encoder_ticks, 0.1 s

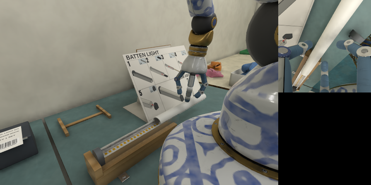R joints 32 33 -56 134 57 41 88, 143 -315 118, 11 2 -99, -77 64 -8, 58, tips 0 -37 147, 32 18 147, -32 18 147. Torso joints 584. Base. Camera 218 228 351, 19 -90 -38, -98 -19 -5
2408,2429,1413,3574,2699,2519,3045,58,0,-37,147,32,18,147,-32,18,147,584,0,0,2048

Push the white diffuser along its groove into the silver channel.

2615,2482,1469,3450,2702,2692,2949,58,0,-37,147,32,19,146,-33,19,147,584,0,0,2048
